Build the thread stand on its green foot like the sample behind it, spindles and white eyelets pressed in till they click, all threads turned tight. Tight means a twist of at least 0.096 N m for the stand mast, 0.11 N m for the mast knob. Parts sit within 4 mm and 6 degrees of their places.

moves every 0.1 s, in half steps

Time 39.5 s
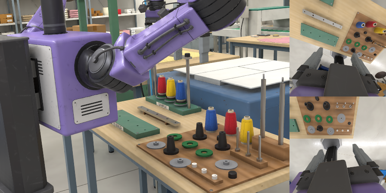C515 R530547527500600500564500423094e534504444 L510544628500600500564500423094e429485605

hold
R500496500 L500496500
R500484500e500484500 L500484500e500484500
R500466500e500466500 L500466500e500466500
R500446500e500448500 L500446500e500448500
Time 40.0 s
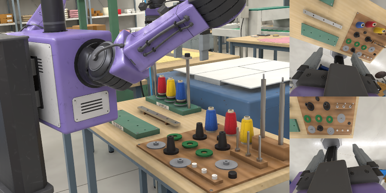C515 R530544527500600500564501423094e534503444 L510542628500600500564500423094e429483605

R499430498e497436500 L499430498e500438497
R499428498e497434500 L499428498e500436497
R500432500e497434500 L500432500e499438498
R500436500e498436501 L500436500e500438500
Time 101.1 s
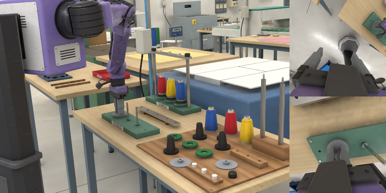C515 R462627672500600500549500413033e476512616 L380546689500600500581500441094e301507667

hold
hold
R502496499
R502472499
R500440500
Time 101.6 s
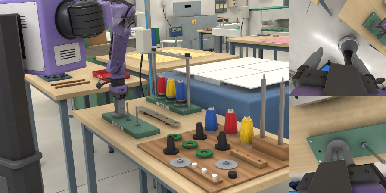C515 R462627672500600500549500413033e476511616 L380546689500600500581500441094e301507667

R500406500
R500386497
R506392488e519410476
R512408470
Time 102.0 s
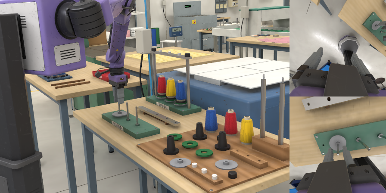C515 R462612672500600501548501413033e477498614 L380546690500600500581500441094e301507667

R526432437
R542450406498500501503
R555466378
R560476361e546418437
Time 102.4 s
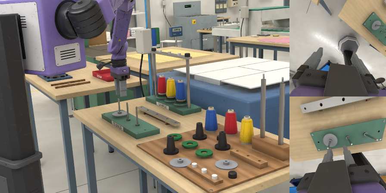C515 R467603662500600500549500413036e482486607 L380546690500600500581500441094e301507667

R562486354e545426435
R564492350e541436436
R564498350e535444438
R564502350e529450440
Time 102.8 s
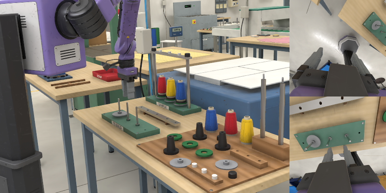C515 R477601640500600501549501413036e488475598 L380546689500600500581500441094e300507667

R562506351e526458443
R562508351e522464448
R562510351e517470455
R562512351e514474463
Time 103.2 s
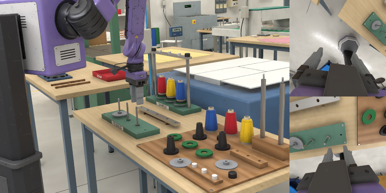C515 R486602619500600500549501413036e492469590 L380546689500600500581500441094e301507667

R563514353e510482471
R563516353e506490482
R562518354e505500493
R562520354e505512506
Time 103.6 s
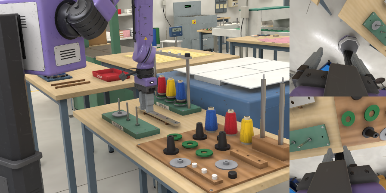C515 R496605597499600500549501413036e494467586 L380546689500600500581500441094e301507667

R562522354e511524517
R562526354
R563528356
R563532356
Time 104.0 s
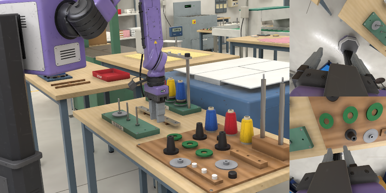C515 R505609576499600500549501413036e497471588 L380546690500600500581500441094e300507667

R563536359
R563544359
R561554363
R556562369
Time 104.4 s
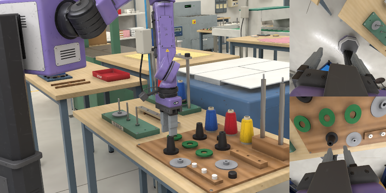C515 R515615556499600500549501413036e508481583 L380546689500600500581500441094e300507667

R543566395
R531564424
R519548456
hold
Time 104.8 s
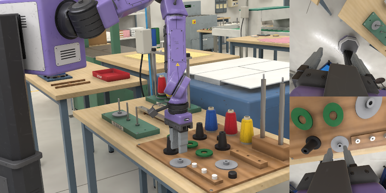C515 R521624542499600500549500413036e517493577 L380546689500600500581500441094e300507667

hold
hold
hold
hold
hold
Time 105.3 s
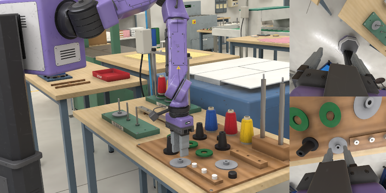C515 R521626541500600500549500413036e518495576 L380546689500600500581500441094e300507667

R499518498
R499534498
R499544498
R500542497
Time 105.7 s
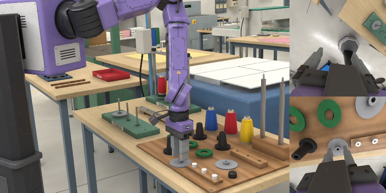C515 R521630541500600500549500413036e519498576 L380546689500600500581500441094e300507667

R500530500
hold
hold
R500500500502502499479
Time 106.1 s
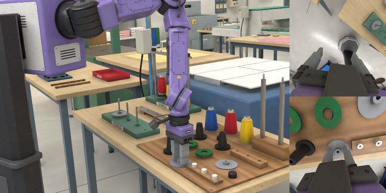C515 R521633541500600500549500413036e519502576 L380546689500600500581500441094e300507667

R500500500
hold
R500500500500500500500
hold
R500500500500500500494
hold
R500500500500500500500
hold
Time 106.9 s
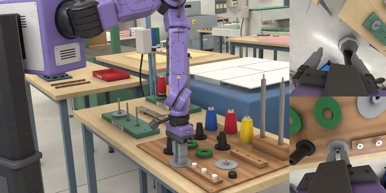C515 R521633541500600500548500412019e519502576 L380546689500600500581500441094e301507667

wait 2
Re508490475
Re514480457
R500486500
R498460501
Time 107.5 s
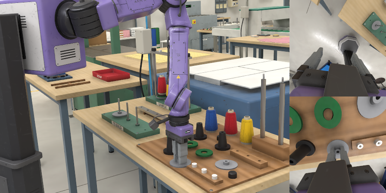C515 R521633541500600500548500412019e521500572 L380546690500600500581500441094e301507667

R499430514
R493402536
R491390564
R484392591
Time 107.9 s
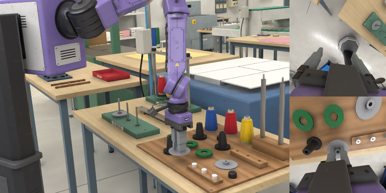C515 R520621545500600500548500412019e517486571 L380546689500600500581500441094e301507667

R477406611
R471422626e450398451
R465436634e466420430
R459448639e476444439
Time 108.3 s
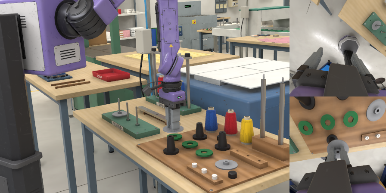C515 R516608562500600500548500412019e509470567 L380546690500600500581500441094e301507667

R453456642
R446464642
R440470645
R434476644
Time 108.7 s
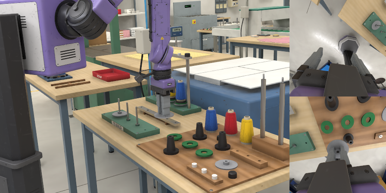C515 R509602583500600500548500412019e505465566 L380546689500600500581500441094e301507667

R432482641e476502559
R429486641e475508561
R426490637e476516566
R425494639e473520571
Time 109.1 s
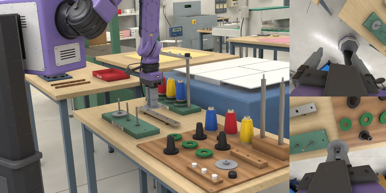C515 R499600603500600500548499412019e501466576 L380546689500600500581500441094e301507667

R425498639e473526574
R423502640e469532576
R423504640e468538575
R425508639e467546576
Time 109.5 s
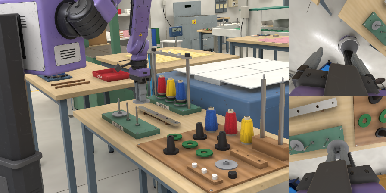C515 R488600624500600499548499412019e496470587 L380546690500600500581500441094e301507667

R426514637e465554577
R429520638e463562579
R436528627e464566573
R448534604
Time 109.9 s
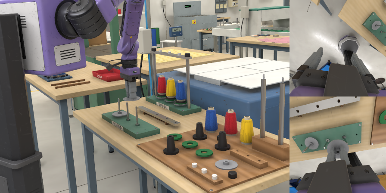C515 R478602644500600499548499412019e491478598 L380546689500600500581500441094e301507667

R464534573
R480524542
hold
hold
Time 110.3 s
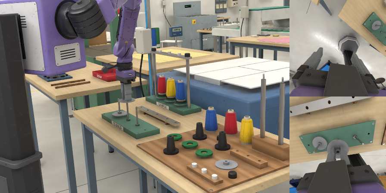C515 R473606653500600500548500412019e488485604 L380546690500600500581500441094e301507667

hold
hold
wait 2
R502504499
R502508499
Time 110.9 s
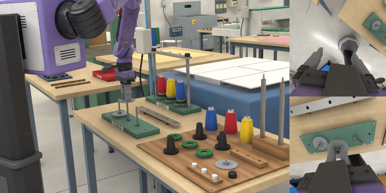C515 R473606653500600500548500412019e488485604 L380546690500600500581500441094e301507667

R500512500
R500514500
R500514500
R500512500
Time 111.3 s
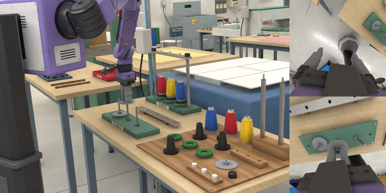C515 R473608653500600500548500412019e487486605 L380546690500600500581500441094e301507667

hold
hold
hold
hold
R500524500
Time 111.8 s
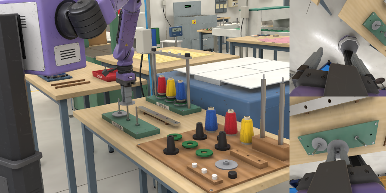C515 R473609653500600500548500412019e487487605 L380546689500600500581500441094e301507667

R500550500
R500580500
R500596500e494576528
R500588500
